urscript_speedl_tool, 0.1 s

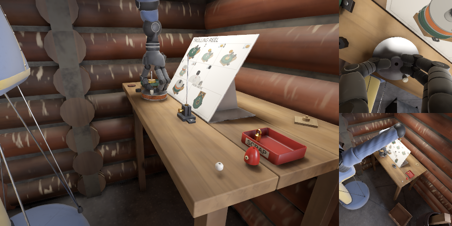R -71 208 823, 0 100 0, 77 0 -64, 21, tips 0 -22 157, 15 21 161, -15 22 161. Base. Camera 1083, 0 36 93, 100 0 0

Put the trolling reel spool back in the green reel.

speedl(in_tool([0.052, -0.066, -0.172, -0.02, 0.01, -0.54]), a=5)
rq_move(245)
set_thumb([0.000, 0.000, 0.000])
set_index([0.000, -0.012, -0.008])
set_middle([0.000, 0.000, 0.000])
set_base([0.000, 0.000, 0.00])
